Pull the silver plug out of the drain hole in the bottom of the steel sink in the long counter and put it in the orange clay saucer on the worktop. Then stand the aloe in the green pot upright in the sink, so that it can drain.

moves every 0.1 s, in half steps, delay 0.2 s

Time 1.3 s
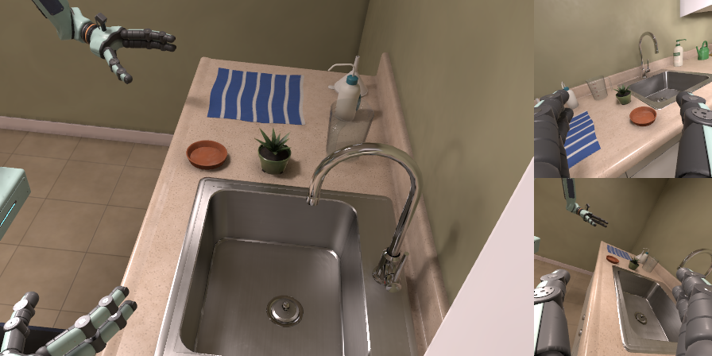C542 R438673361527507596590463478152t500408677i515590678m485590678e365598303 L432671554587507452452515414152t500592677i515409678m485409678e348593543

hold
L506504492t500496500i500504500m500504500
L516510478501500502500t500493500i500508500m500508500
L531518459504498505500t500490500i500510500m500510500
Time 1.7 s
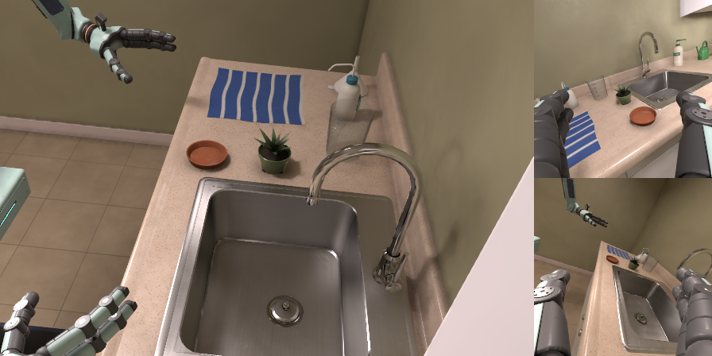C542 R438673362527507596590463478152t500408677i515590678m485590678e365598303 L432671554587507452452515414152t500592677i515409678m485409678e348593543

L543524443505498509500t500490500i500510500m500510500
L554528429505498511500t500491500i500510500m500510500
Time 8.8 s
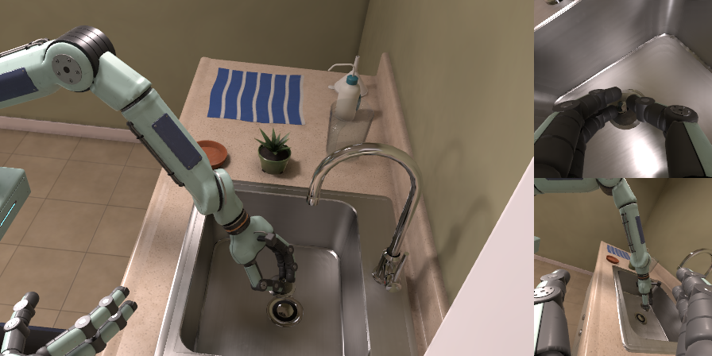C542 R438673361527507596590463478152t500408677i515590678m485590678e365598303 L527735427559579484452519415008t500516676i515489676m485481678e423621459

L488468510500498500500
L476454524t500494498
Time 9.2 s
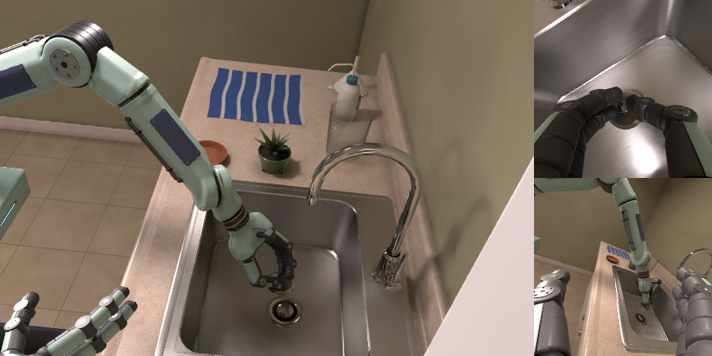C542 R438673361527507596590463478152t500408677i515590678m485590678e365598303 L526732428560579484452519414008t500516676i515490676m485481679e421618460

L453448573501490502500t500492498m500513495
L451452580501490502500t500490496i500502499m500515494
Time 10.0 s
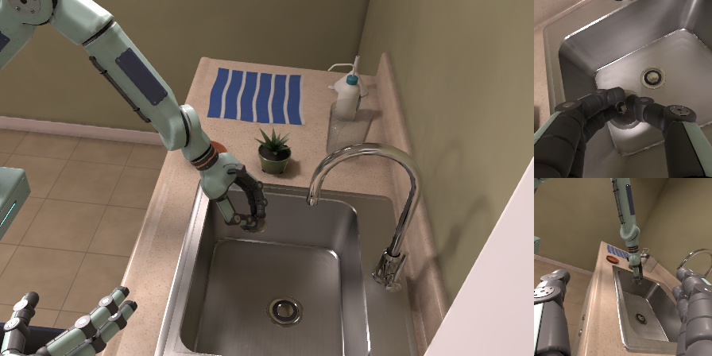C542 R438673361527507596590463478152t500408677i515590678m485590678e365598303 L507712458561578492463519409005t500515676i515494674m485481679e403594471

L451466588501486502500t500493498i500497501m500514495
L452468590500486500500t500494498
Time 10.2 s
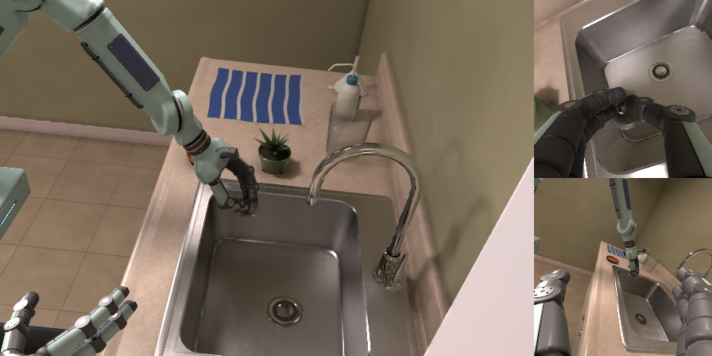C542 R438673361527507596590463478152t500408677i515590678m485590678e365598303 L502708467561579495468519407004t500515676i515495674m485481679e398589475

L452470590502488499500
L452474590502488501500t500497498i500496501m500511496
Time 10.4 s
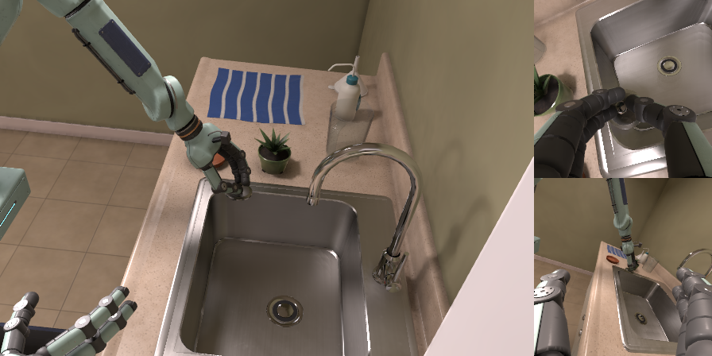C542 R438673361527507596590463478152t500408677i515590678m485590678e365598303 L497705476561579498473518406005t500515676i515494674m485481679e393585479

L452478590501488502500t500496498i500497501
L453486592500490500500t500496499i500497501
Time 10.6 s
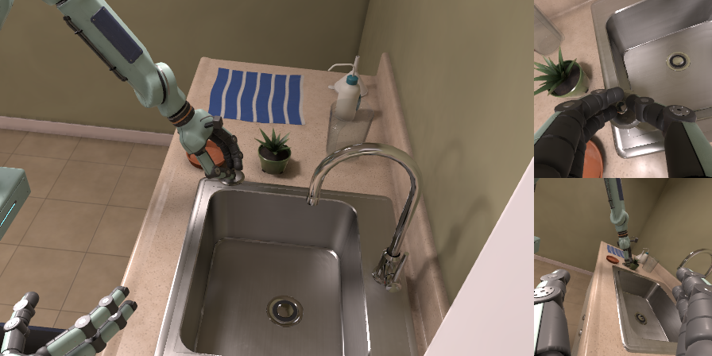C542 R438673362527507596590463478152t500408677i515590678m485590678e365598303 L493702484562579500476519405006t500515677i515492675m485481679e388582483

L452494590500490500500t500496499
L458506575t500495498
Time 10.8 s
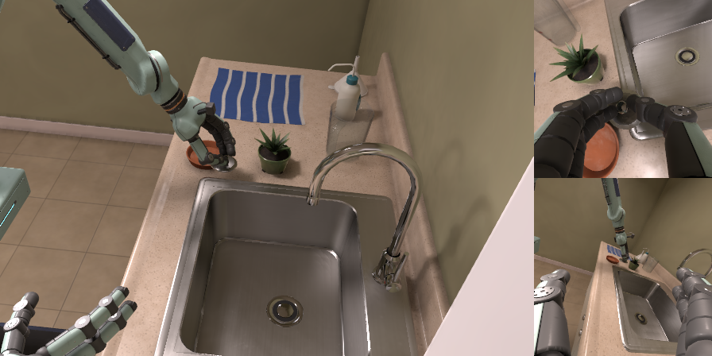C542 R438673361527507596590463478152t500408677i515590678m485590678e365598303 L487699496561579503481519404008t500517676i515490676m485481679e383580488

L465518563501496502500
L474524545e503504516
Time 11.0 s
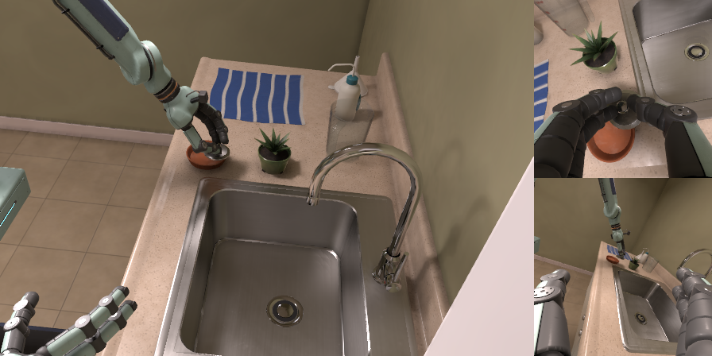C542 R438673362527507596590463478152t500408677i515590678m485590678e365598303 L482698505561579505484519403009t500517677i515489676m485482679e379579493

L485522527500498500500e508506506
L493514512t500494498e508504500
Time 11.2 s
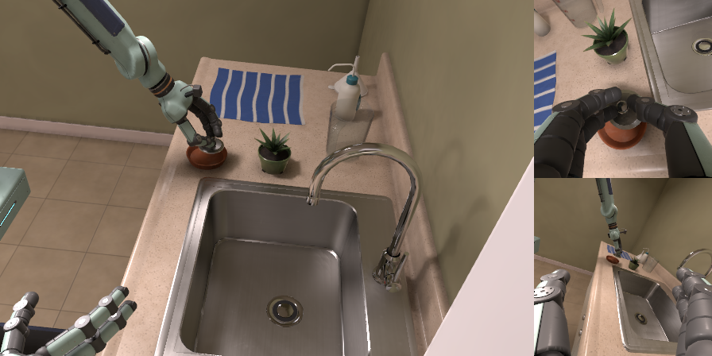C542 R438673361527507596590463478152t500408677i515590678m485590678e365598303 L478700512561579506486519403009t500517677i515489676m485482679e377579497

Li500501500m500511496e504502499
hold
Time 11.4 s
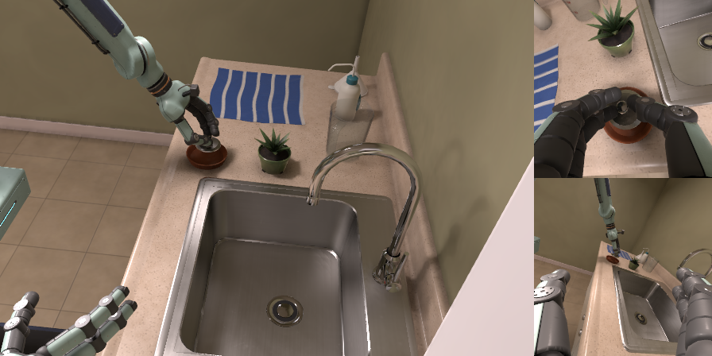C542 R438673362527507596590463478152t500408677i515590678m485590678e365598303 L476702515561579506486519403009t500517677i515489676m485482679e378579497

hold
L499514498
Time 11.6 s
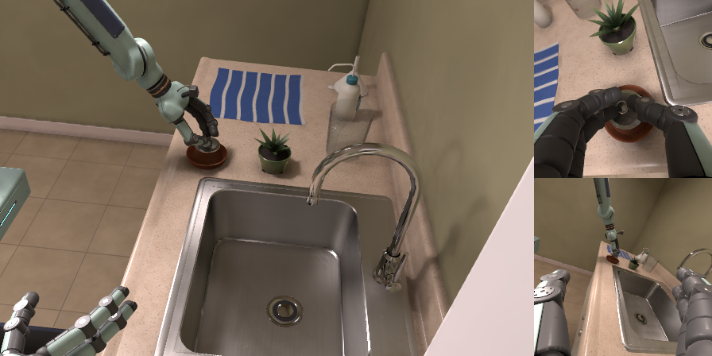C542 R438673361527507596590463478152t500408677i515590678m485590678e365598303 L476703516561579507487519403009t500517677i515489676m485482679e379579497

L498532501
L498538501e537514478
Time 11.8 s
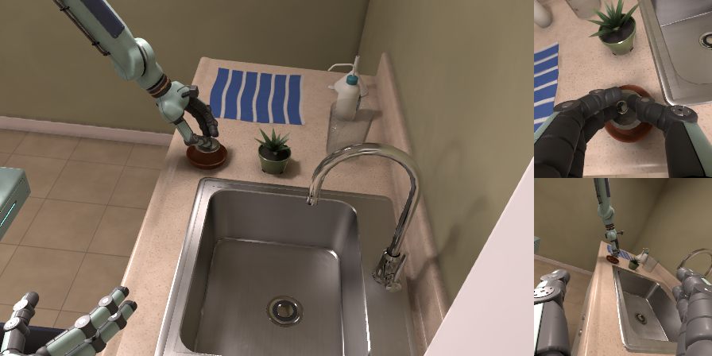C542 R438673361527507596590463478152t500408677i515590678m485590678e365598303 L476703516561579507487519403009t500517677i515490676m485482679e379579497

L500534500e533514484
L500526500e527512486
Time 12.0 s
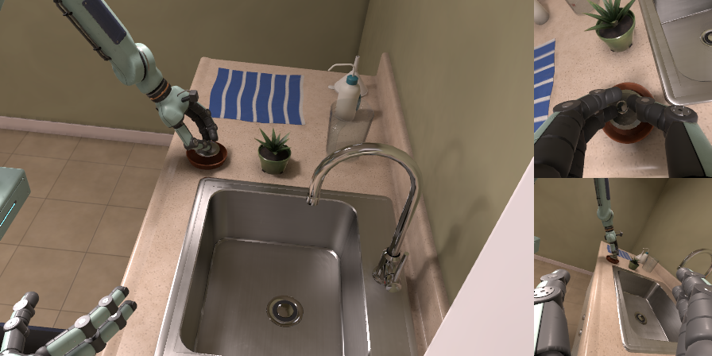C542 R438673361527507596590463478152t500408677i515590678m485590678e365598303 L475708516561579507487519403009t500517677i515490676m485482679e382581495

L498520501t500496499i500499500m500508497e521510487
L498512501t500499500i500499500m500503499e512506492
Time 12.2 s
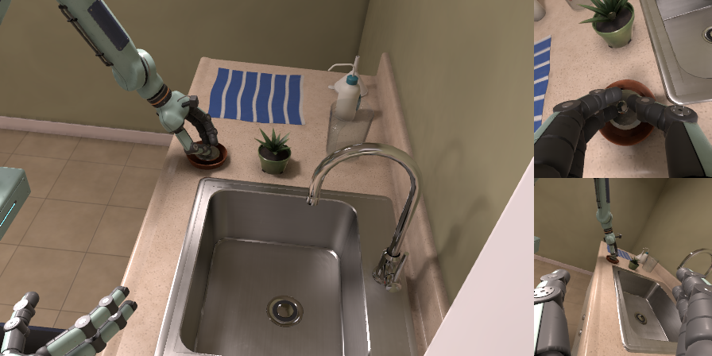C542 R438673362527507596590463478152t500408677i515590678m485590678e365598303 L475711516561579507487519403009t500517677i515490676m485482679e386582493

L500506500t500501500m500499500e506504498
L500504500e502502499
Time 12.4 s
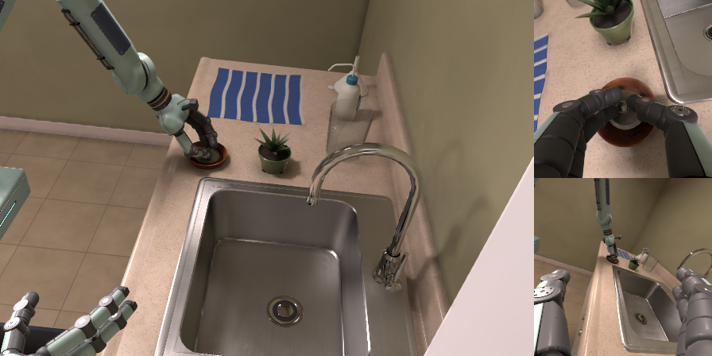C542 R438673361527507596590463478152t500408677i515590678m485590678e365598303 L475713516561579507487519403009t500517677i515489676m485482679e388583492

Li500499500m500499500e502500499
Lt500501500i500498500
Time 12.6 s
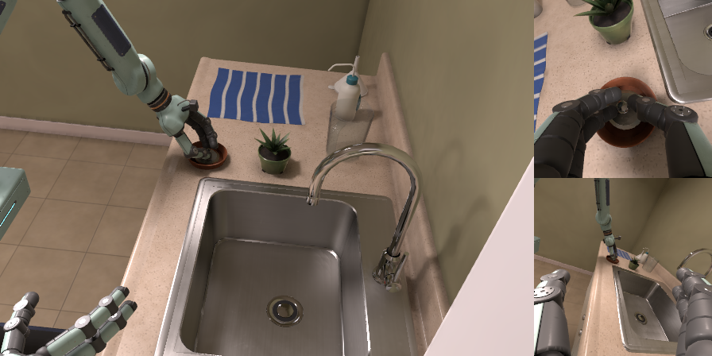C542 R438673362527507596590463478152t500408677i515590678m485590678e365598303 L475713516561579507487519403011t500518677i515489676m485480679e389584492

Lt500503500i500496500m500497500
Lt500507500i500491501m500494500
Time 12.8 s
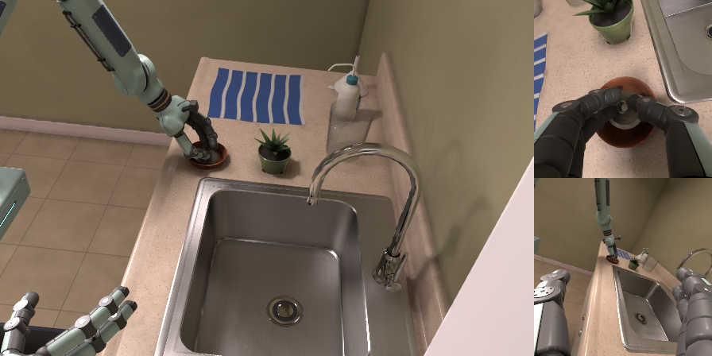C542 R438673361527507596590463478152t500408677i515590678m485590678e365598303 L475713516561579507487519403012t500518677i515489676m485480679e389584492

Lt500508499i500489501m500493499
Li500491501m500497499
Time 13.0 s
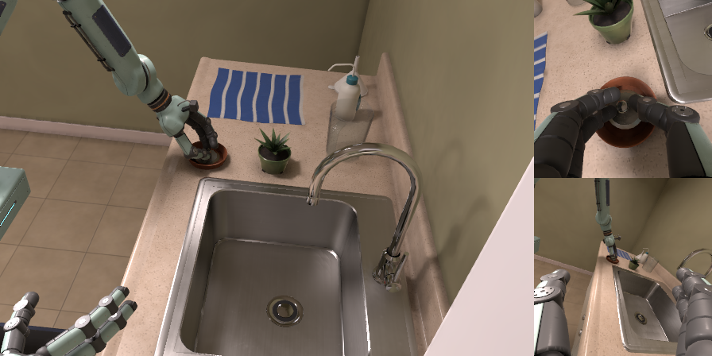C542 R438673361527507596590463478152t500408677i515590678m485590678e365598303 L475713516561579507487519403016t500520677i515486676m485478679e389584492

Lt500503500i500494501
L502492501t500502500i500496501m500499500
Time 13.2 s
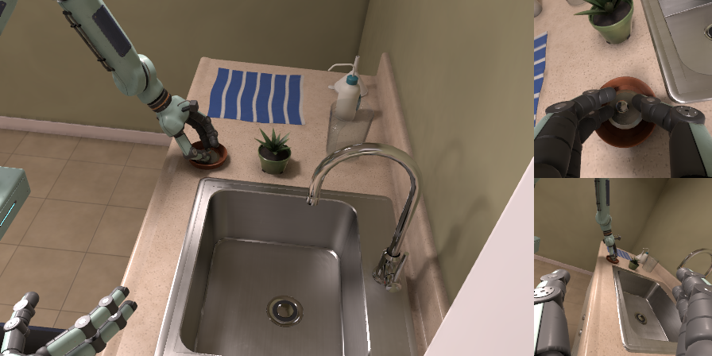C542 R438673361527507596590463478152t500408677i515590678m485590678e365598303 L475713516561579507487519403027t500526676i515479677m485474678e389584492

L504480501t500505500i500494500m500496500
L510472497500498500500t500508500i500491500m500492500
